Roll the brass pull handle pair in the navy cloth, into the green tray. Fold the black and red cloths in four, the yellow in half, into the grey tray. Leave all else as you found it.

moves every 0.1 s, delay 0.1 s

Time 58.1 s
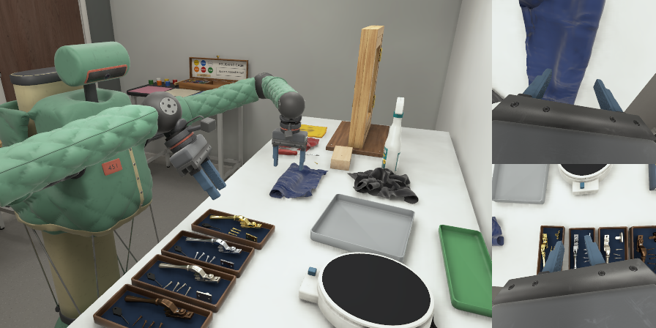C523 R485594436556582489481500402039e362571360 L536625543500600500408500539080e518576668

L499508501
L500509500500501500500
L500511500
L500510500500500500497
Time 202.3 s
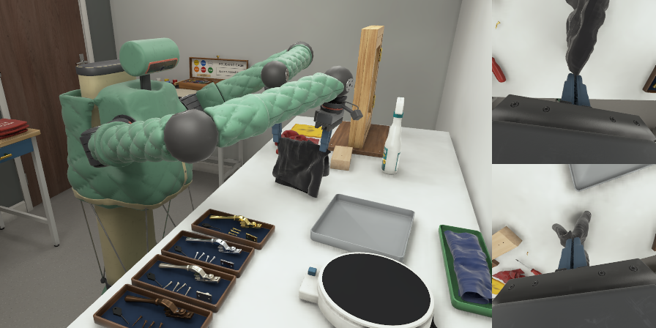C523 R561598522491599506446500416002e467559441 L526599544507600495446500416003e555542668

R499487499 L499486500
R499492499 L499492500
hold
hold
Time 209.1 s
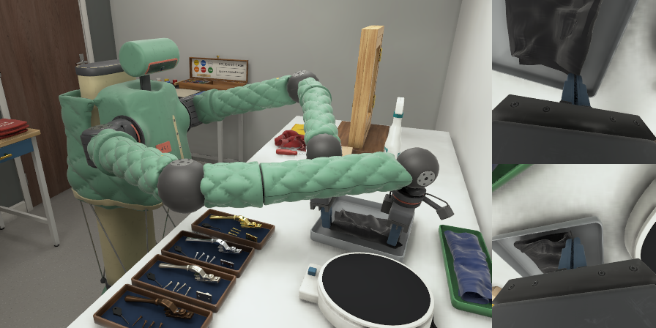C523 R590631441498599517452513414002e464584431 L554631461514599508454514412003e548560583

L500499502
hold
hold
hold
R499497502 L500498502
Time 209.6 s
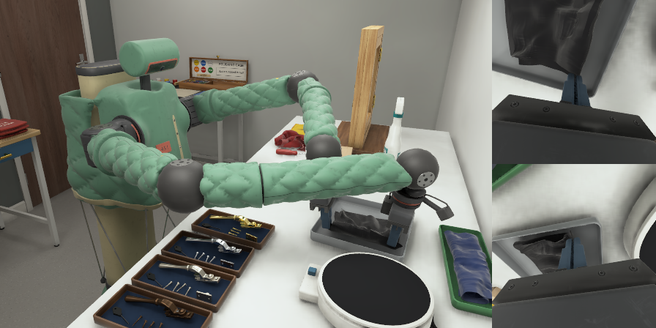C523 R590631441498599517451513414002e464584431 L554632461514599508454514412003e548560583

L500497503
hold
hold
hold
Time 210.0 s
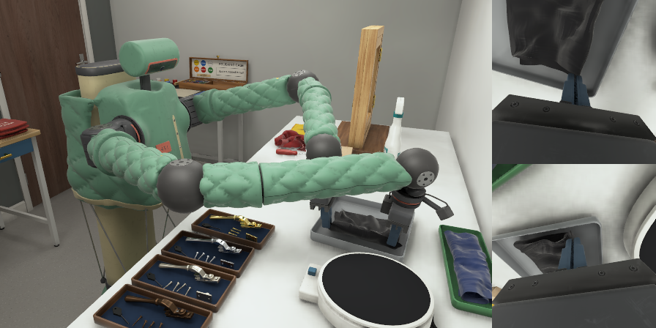C523 R590631442498599517451513414002e464584431 L554631461514599508454514412003e548560583

R499500501 L499501500
R498502500501500500500 L498503499
R498504499 L497504498
R498504498 L497504498
R498504499 L497503499501500499500
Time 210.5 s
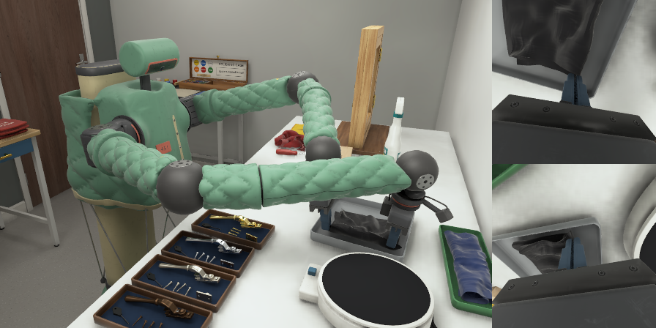C523 R590633441497598518451514414002e464585431 L553633460514599508454514412003e548562582

R497503499 L498503499
L498501499500500500500
hold
L499498502
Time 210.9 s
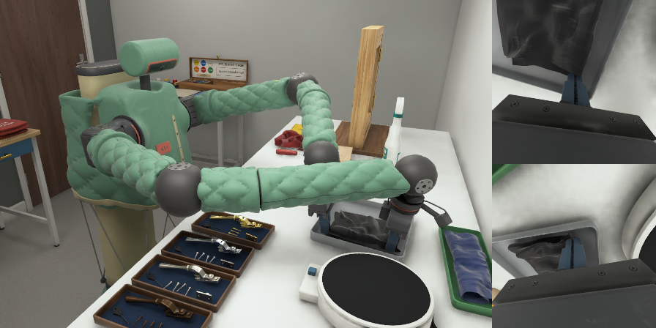C523 R589634440498598518451514414002e463586430 L553635459515599509454514412003e547562581

hold
R499499501500500500518 L499498501500500500517
hold
hold
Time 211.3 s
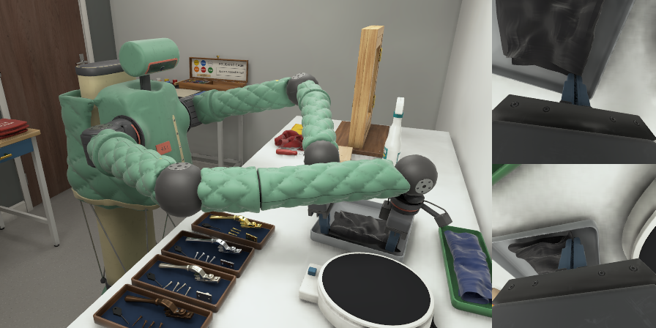C523 R589634440498598518451514414002e463586430 L553635459514599509454514412017e547562581

hold
hold
hold
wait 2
R498490498 L498490499
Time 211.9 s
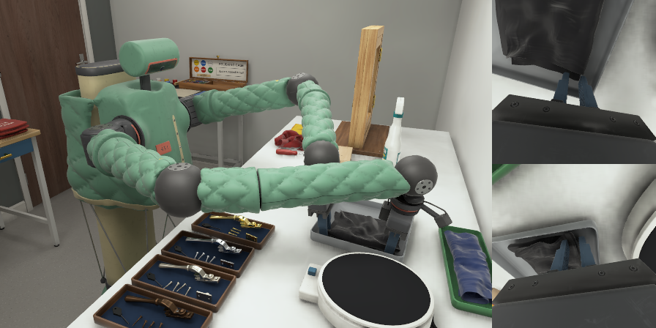C523 R589634440498598518451514414020e463586430 L553635459514599509454514412020e547562581

R497480496 L497481497500500500503
R497467497 L495468498e492492492
R498459500500500500505 L495460503500500500505e492487495
R499459502 L495458509
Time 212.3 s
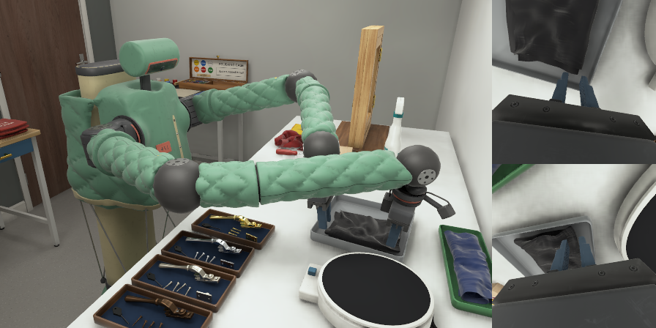C523 R588621439498598518451515414020e463581431 L551621459514599509454515412025e545556581

R500464504499500500508e511488512 L494463515499500500500
R500472506499499499500e510489510 L494472520
R499476508498499499500 L495476526498500501500
R497481509497499498500 L496480532497499503500
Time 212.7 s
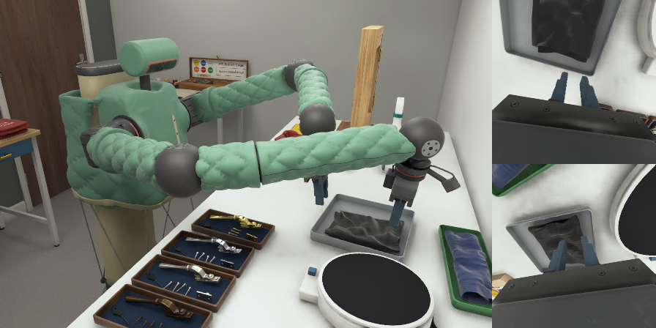C523 R588611440498599516452514413028e463575432 L549612466514599507454513412025e547550589

R497482512497499498506 L498481538496499504503e516497536
R495483513497499498500 L499484543496499504500
R495484515496499498503 L499485546496499503504
R494487514496499497500 L499487547496499504500
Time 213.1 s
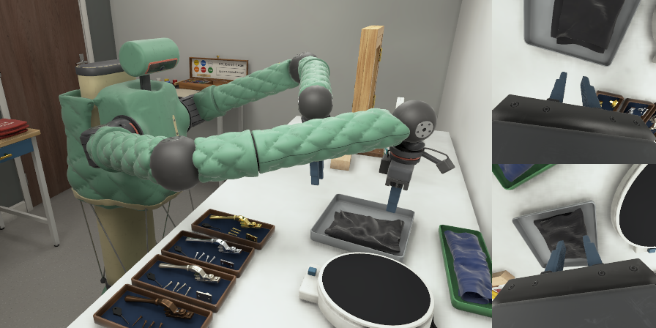C523 R586604446502599511454510412037e460570432 L548604485509600501455505411029e553546608

R494489514496499498503 L500488548497500504500e513502545
R494489513497499499500 L501490547498500503500e511503544
R495489513497499499500 L500490546499499502500e509504541
R495489511498500500500 L500492544500499502503e508506538
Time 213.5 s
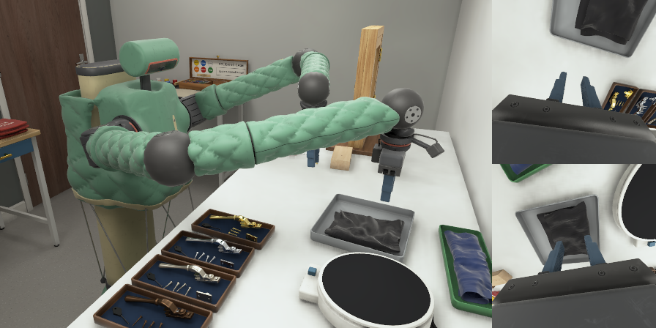C523 R584601450504600506455507411040e458568431 L548601504505600498456500410032e557546629

R495491511498500501505 L501493543500500502500e506505536
R495491510 L501494542
R495491510499500500503 L501494543501500501500
R495490510499500500500 L501494542
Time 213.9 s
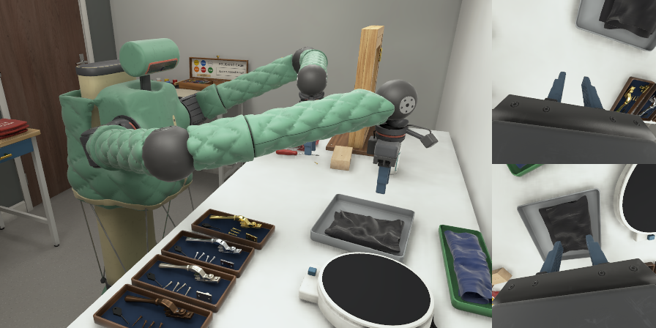C523 R583598454503600505455505411048e457566431 L549599519504600498455500411032e559546646

R495490510498500501503 L502494543501500501500e502506535
R495491509 L502495544e500505537
R495492509499500501500 L502495543501500502503
R494493508499500501500 L502495542
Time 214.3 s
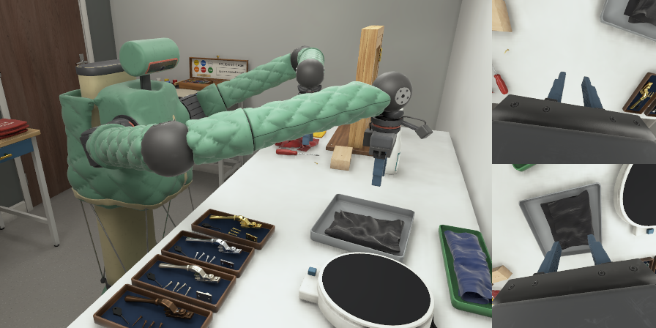C523 R581595457502600503455503411051e457563432 L550597537503600498455500411032e558547663

R495493508499500501505 L503495542
R495494508 L503496543
R495494507499500500500 L503496544501500501500e495510537
R494494507 L503497543e494509537
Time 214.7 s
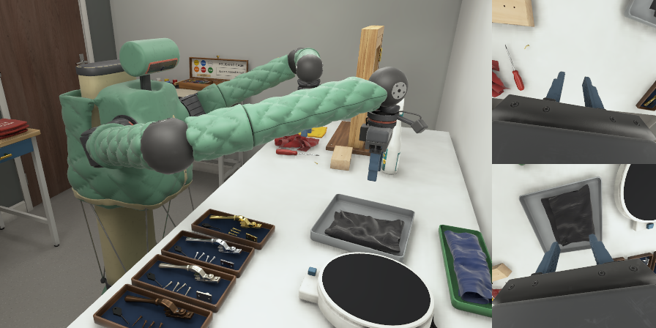C523 R579593460501600501455502411056e457562432 L551596554502600499455500411035e556550681

R494495506499500501504 L502497541501500501500e494511535
R495497505 L502498535e495511528
R496498503 L502499525e496509519
L501499513
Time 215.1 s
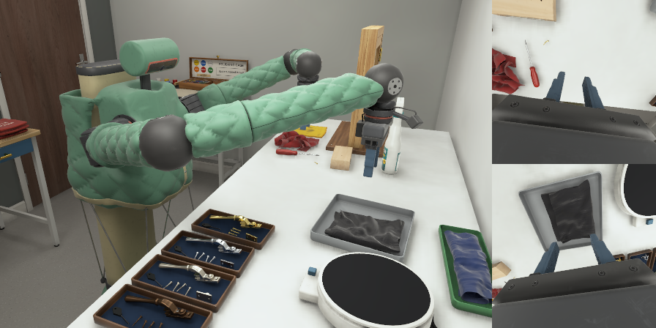C523 R577592462500600500455500411060e456561432 L553596570501600499455500411035e552553694

hold
hold
R499499500
hold
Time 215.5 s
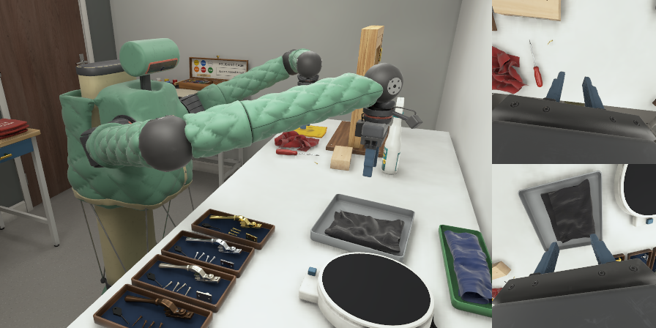C523 R578592462500600500455500411060e456561432 L553596570501600500455500411035e552554695

hold
hold
L498498499
hold
hold
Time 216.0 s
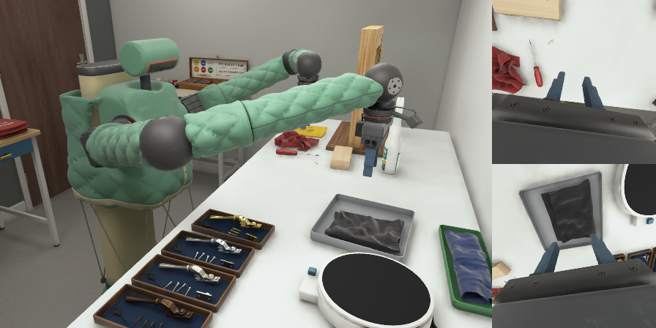C523 R578592462500600500455500411060e456561432 L553596570501600500455500411035e552554695

hold
R496499510 L502499508500499501500
R493499521499500500497 L506500518
R491498536 L510502531500498500500
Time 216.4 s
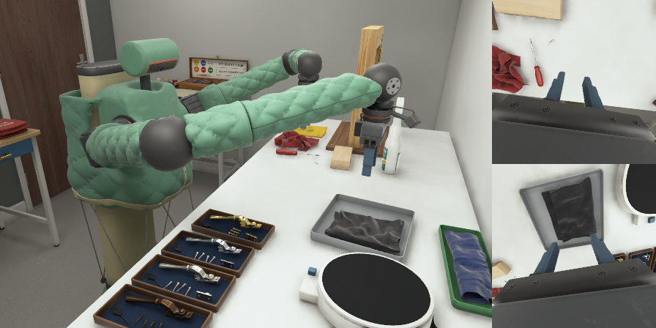C523 R577592466500600500455500411060e457561432 L554596573500600500456500410035e551555699

R489497545e510497508 L512503539500497500500
R488498550500500500497e511497509 L514504543500496500500
R488499549500500500497e511498509 L514505542500496500500
R488500548e513499510 L513506539500497500500
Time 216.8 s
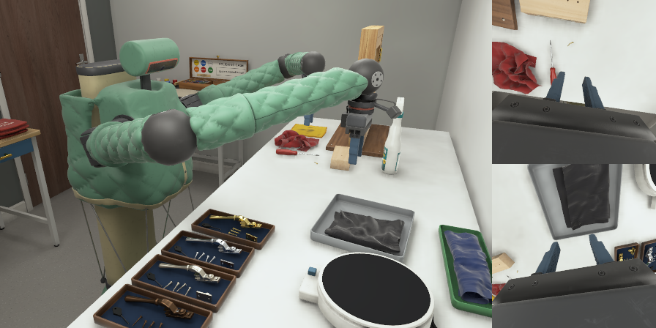C523 R572592486500600499455499411054e458558434 L560598590500600499461499408035e545562714

R489499547e514500511 L513506537501497500500
R489499548e515498513 L513506538501497500500
R489499548501500500496 L512507537501497500500
R488498549 L512507537500496500500
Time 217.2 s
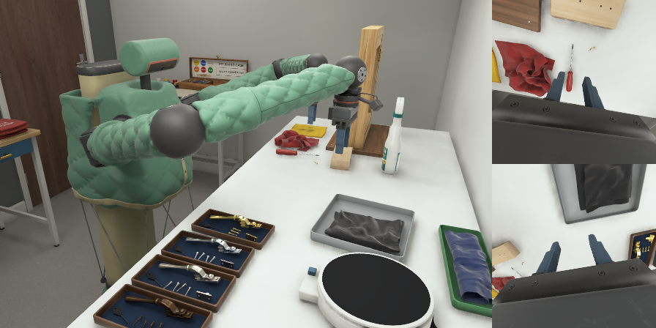C523 R568592506500600499455499411050e462556439 L566602606499600500465500406035e539569727

R489498549 L511507534500496500500e486515523
R489499548 L511508533500497500500e486514521
R489500549500500500496 L511509534501497499500e486515520
R489502548 L512510535501496499500e485516521
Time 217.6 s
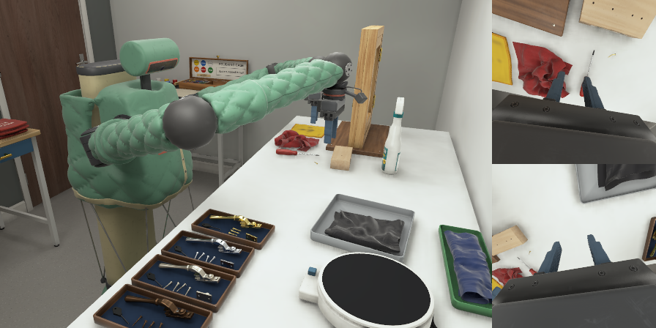C523 R564592527500600499455499411046e468553445 L571606621499600500469500405035e532576738

R489503548 L511510534500496500500
R489504548 L512511534500496500500
R489505549501500500496e522498525 L512512535500496500500
R489506549e521498525 L511513533500496500500
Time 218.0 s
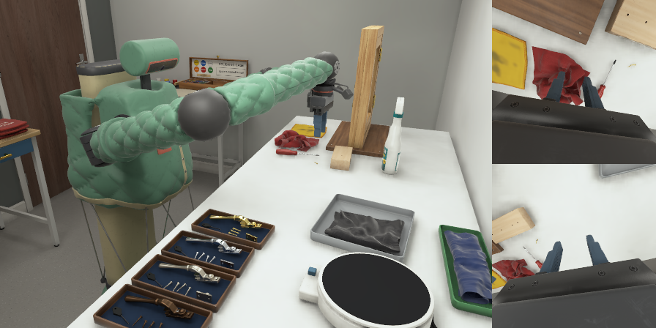C523 R560594547500600499455499411042e475551454 L576611635499600500475499403035e524583747

R489507548e522499527 L509513531501496500500
R490508548 L508514527501497499500
R492508547500499500496 L508514523500497499500
R493509548 L507515519500497500500
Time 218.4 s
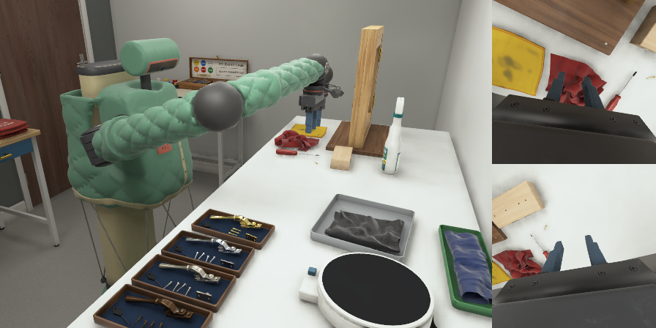C523 R556598567500600499455499410038e483550464 L580618647500600500480500402035e517589753

R494509548 L505516515500498500500
R495509547e523501536 L503516510
R496510547500500500497 L501516507500499499500
R498512548 L500518505500498500500
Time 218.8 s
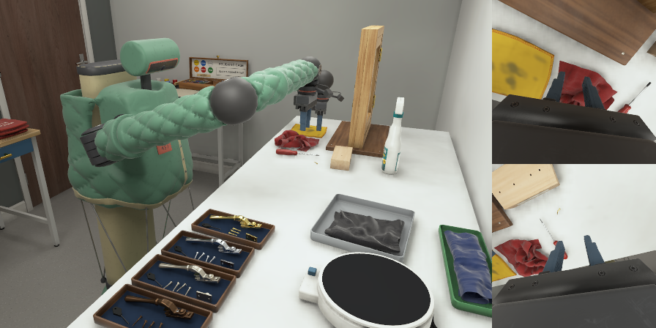C523 R554603587500600499456499410035e491549478 L582625652500600500482500402035e514592756

R499513546 L500519505
R500511537 L501515503
R499508528501500499500 L500511500
R499504514 L498504499
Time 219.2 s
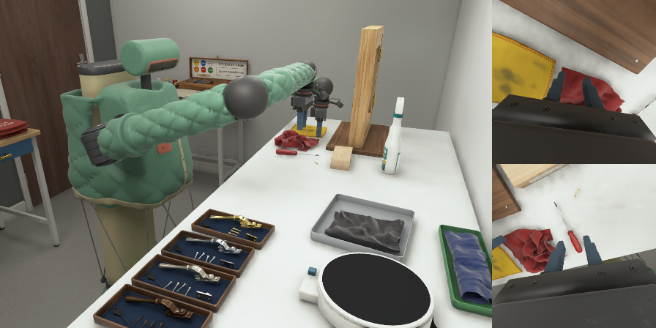C523 R555608604500600499456499410035e498551490 L583633654499600499483499401035e513594757

R499500504
hold
L499498499
hold
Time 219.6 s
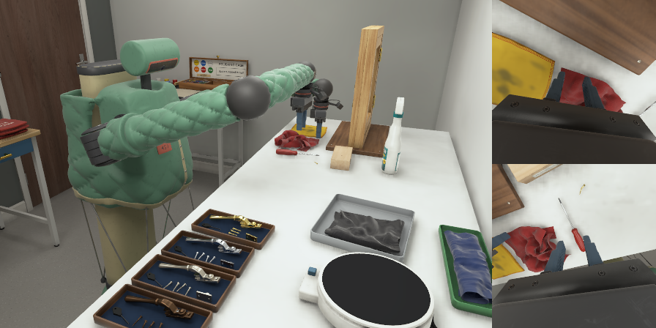C523 R555608605500600499456500410035e498551491 L583633654499600499483499401035e513595757

hold
hold
R498498498
hold
hold
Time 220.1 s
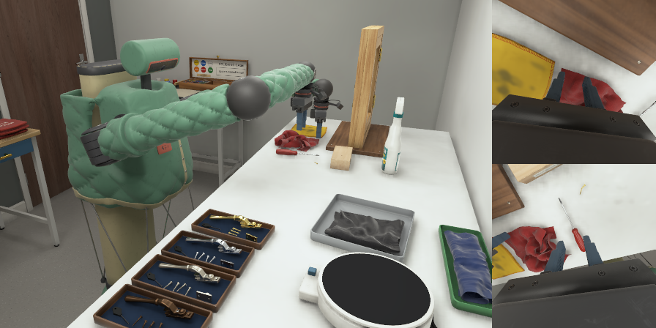C523 R555608604500600500456500410035e498551491 L583633654499600499483499401035e513595757

hold
L499501500501500499500
L499504500
L498506499
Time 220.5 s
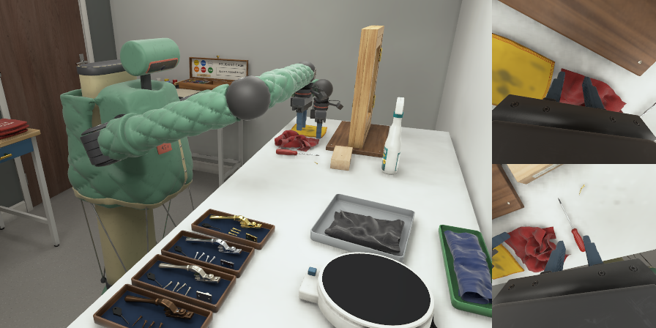C523 R555608604500600499456500410035e498551491 L583634654500600500483500401035e513595757

L498506499
L499505499
L499505499
hold
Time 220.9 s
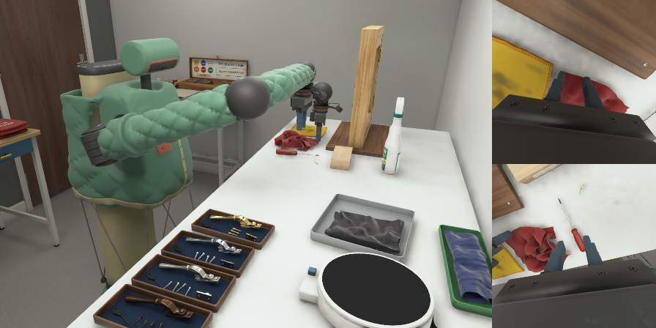C523 R555608604500600499456500410035e498551491 L583637653500600500483500401035e513595757

hold
L499498500
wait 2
L499499499
L498501499
L498502500
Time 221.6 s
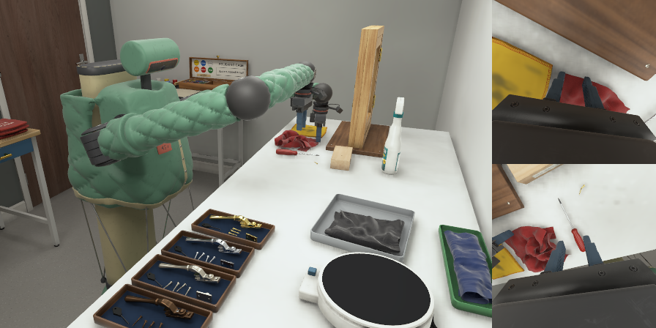C523 R555608604500600499456500410035e498551491 L583638653500600500483500401035e513595757

L499502500
L499502500
L499502500501500500494
L499501499
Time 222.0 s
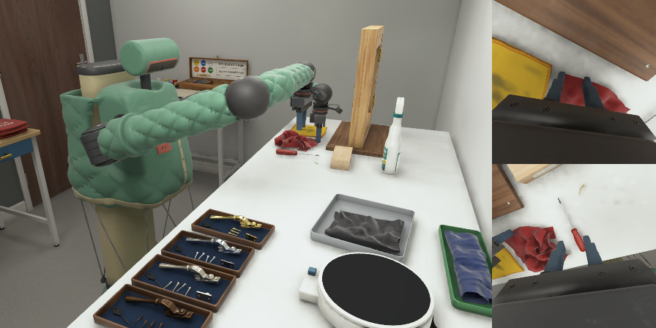C523 R555608604500600500456500410035e498551491 L583638653500600500483500401035e513595757

L499501498500500499496
L498501498
L498502498500500500497
L498501497
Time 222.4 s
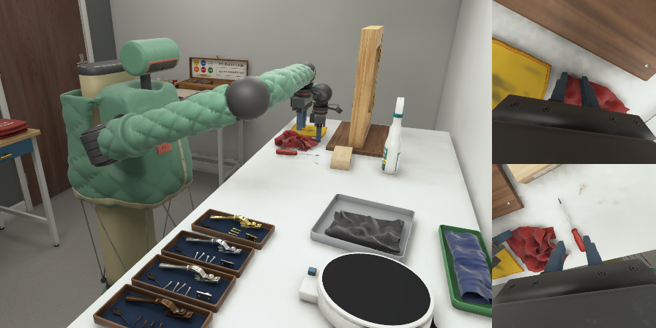C523 R555608604500600499456500410035e498551491 L583638653500600500483500401022e513595757

R499499499 L498501497501500500496
L498501497
L498501497500500500496
L498501497
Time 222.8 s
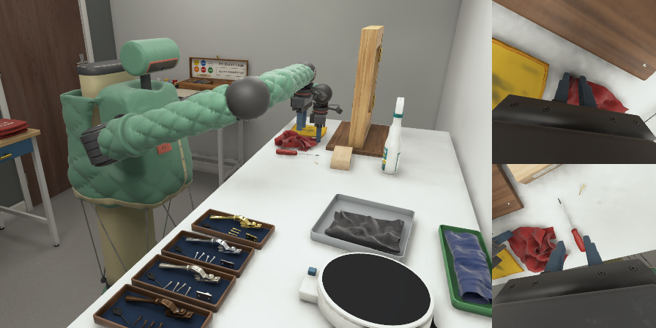C523 R555608604500600500456500410035e498551491 L583638652500600500483500401014e514595756

L498501498500500500497
L498501497
L499501497500500500495
L499502497500500500495
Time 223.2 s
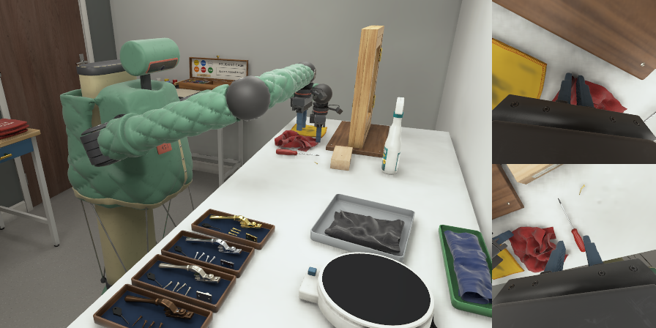C523 R555608604500600499456500410035e498551491 L582638651500600500483500401003e514595756

L498501498
L498501498
L498501498
hold
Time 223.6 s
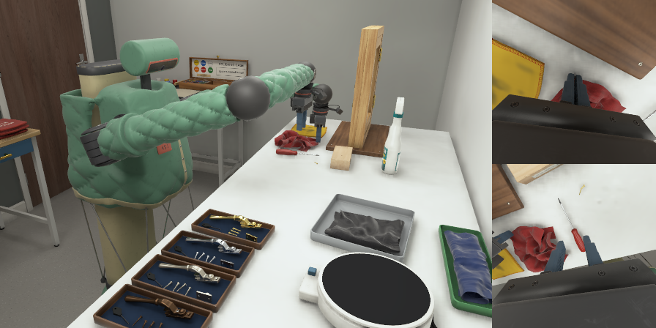C523 R555608604500600499456500410035e498551491 L582638650500600500483500401003e515595755

hold
L499502499
L499501499
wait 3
L499497500
L499492500
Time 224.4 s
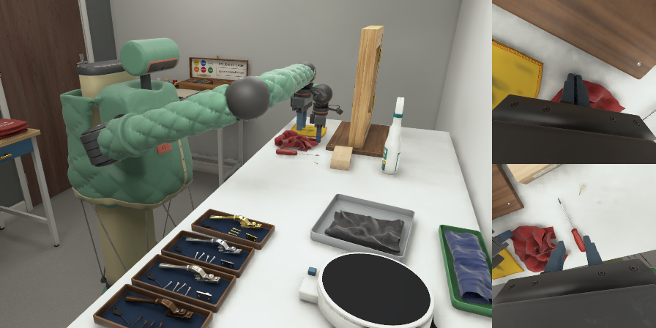C523 R555608604500600499456500410035e498551491 L582638650500600500483500401002e515595755

L500485501
L500479502
L500477503500501499500
L500478504500502499500
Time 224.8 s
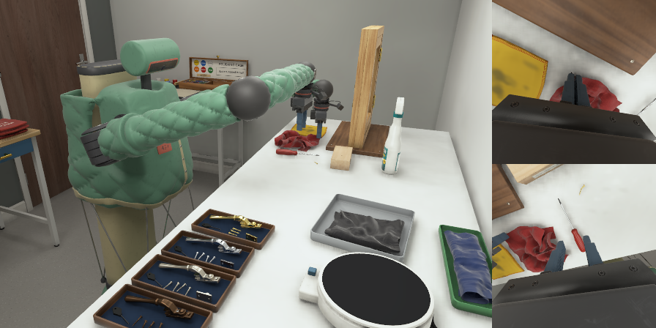C523 R555608604500600499456500410035e498551491 L583631651500600500483500401002e515594755

L501477505500504500500
L502478505500506500500
L502478505500507500500
L502478505500507500500
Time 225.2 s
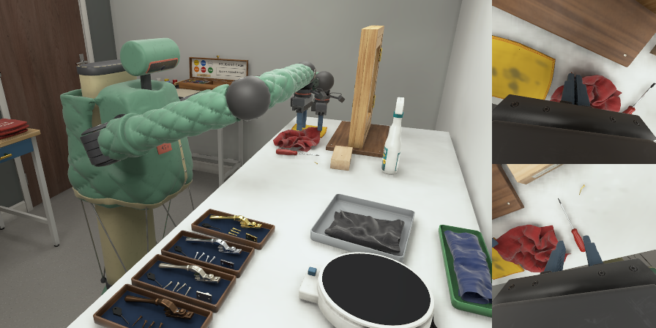C523 R555608604500600499456500410035e498551491 L584622653501600500475500403002e515593755

L501478506500506500500
L502478506500505500500
L502478506500505500500
L502479506501505500500
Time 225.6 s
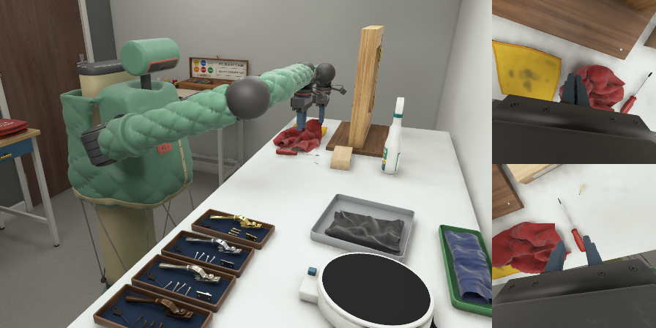C523 R555608604500600499456500410035e498551491 L585613656500600500467500406002e515592755

L501482505501504500500
L501487503500503500500
L500493501
hold
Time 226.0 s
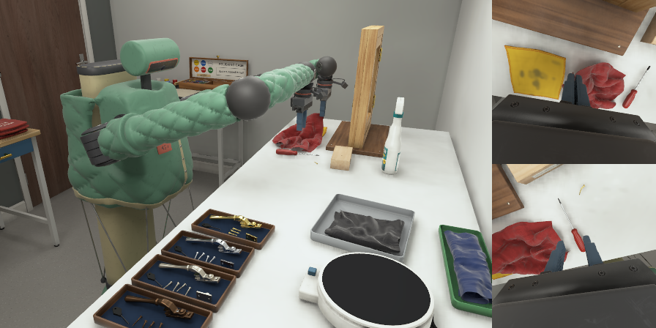C523 R555608604500600499456500410035e498551491 L586609657500600500463500407002e515591755

L498498500
hold
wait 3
R502500503500501500500 L499498500
R506502508500502500500
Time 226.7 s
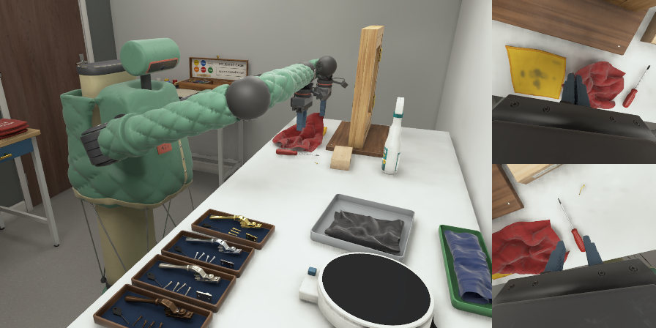C523 R555609605500600500455500411035e499551491 L586609657500600500463500407002e515591755

R511506513500503500500e510506520 L500498501
R514508515500503500500e511507523 L500498502
R515510516500504500500 L500498502
R515511516501504500500 L500497501
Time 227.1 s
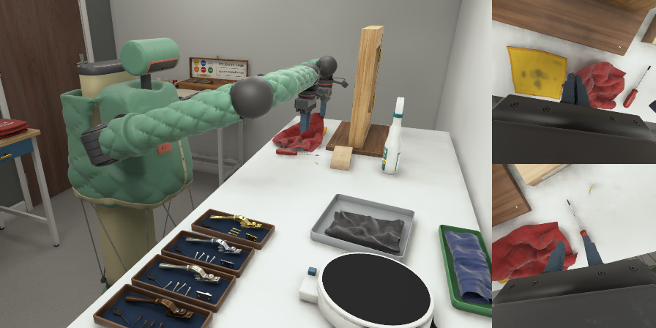C523 R561612611500600499451499413035e502553499 L587609658500600500464500407002e515591755

R514512515501504500500 L500497501
R514513514500504499500
R513515514500504499500 L499498501
R513516514500504500500 L499498502
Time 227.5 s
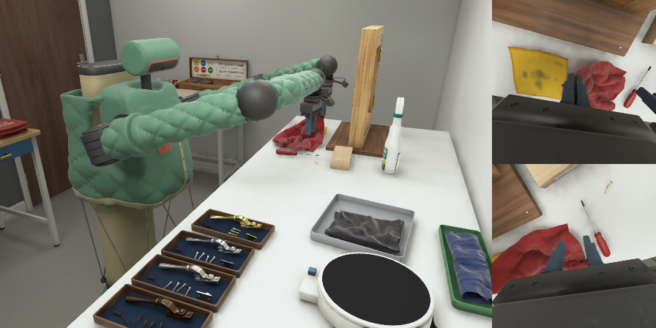C523 R567618617500600500446500416035e505557506 L587609659500600500463500407002e515591755

R512517513500504500500 L500498502
R510518512500504499500
R506520508 L499498500
R502521504
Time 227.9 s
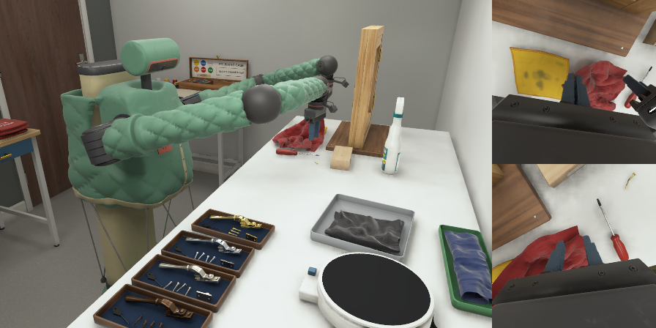C523 R572628622500600500442500419035e508562512 L587609660500600500464500407002e515591755

R500518502
R499513501
R499506500500501500500
hold
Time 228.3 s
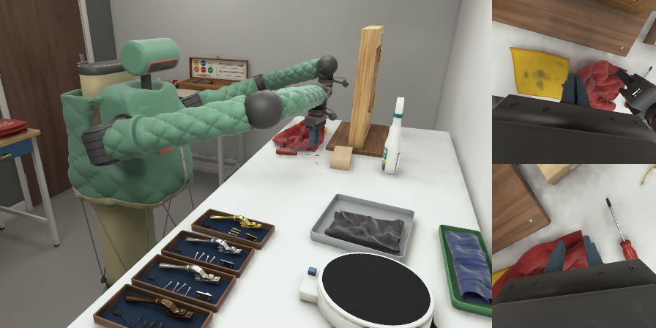C523 R572633623500600500441500419035e509565513 L587609660500600500464500407002e515591755

hold
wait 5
R502499501501497500500
R506500502501495500500
R507501502500496500500
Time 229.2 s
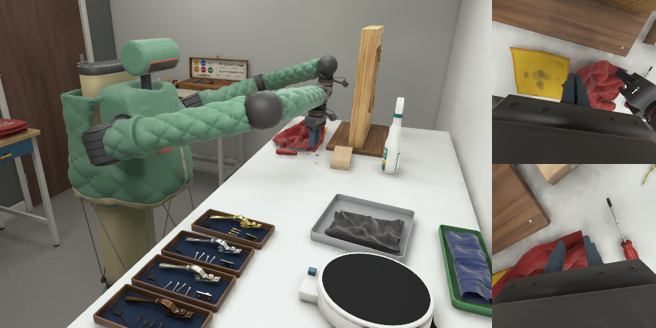C523 R574633623500600501444500417035e510566514 L587609660500600500464500407002e515591755

R505502501500497499500
R502503501
R500504500
R499505500500500500500e503506508
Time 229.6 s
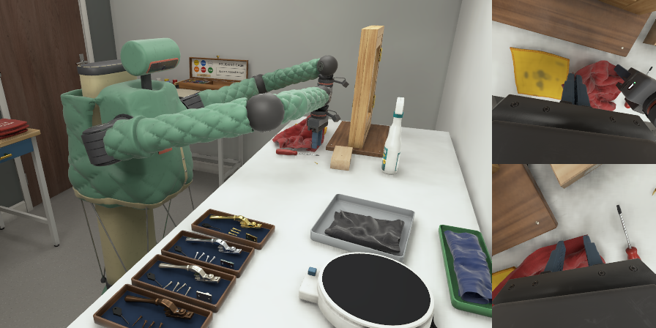C523 R576635624500600500446501416035e510567515 L587609660500600500464500407002e515591755

R499506500
R499503500
hold
hold
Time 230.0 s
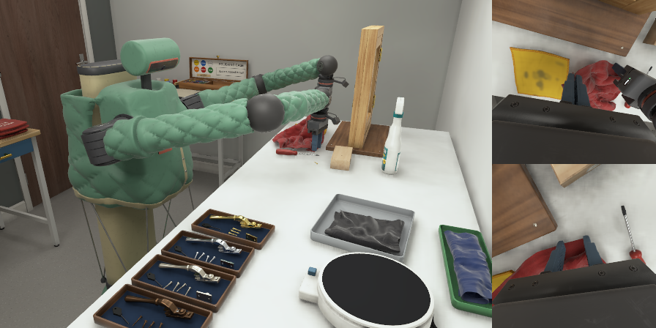C523 R576637624500600500446500416035e511568515 L587609660500600500464500407002e515591755

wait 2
R499499500
R499500500
R498501500
R498502500
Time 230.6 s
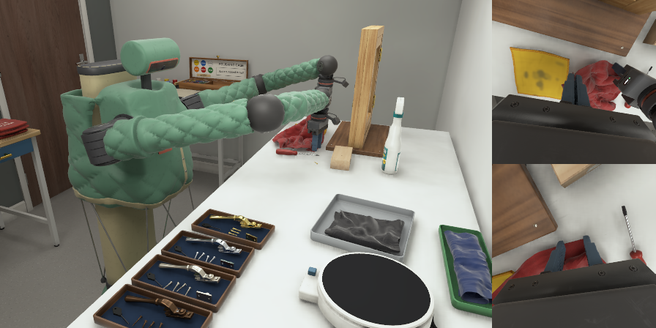C523 R576638624500600500446500416035e511568515 L587609660500600500464500407002e515591755

R499502499500500500497
R499503499500500500496
R499502500500500500504
hold
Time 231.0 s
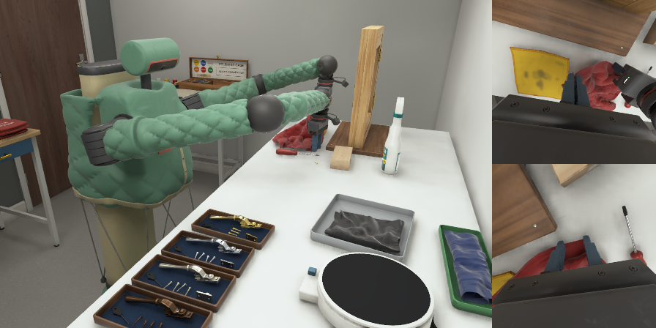C523 R576638624500600500446500416029e511568515 L587609660500600500464500407002e515591755

R500502501500500500505
R500502502
R500502502500500500497
R500502502
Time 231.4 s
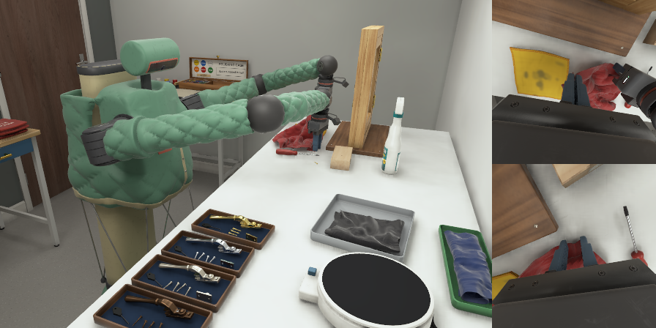C523 R576638624500600500446500416021e511568516 L587609660500600500464500407002e515591755

R499502502500500499495
R499502503
R500502503500500500492
R500502503500500500492
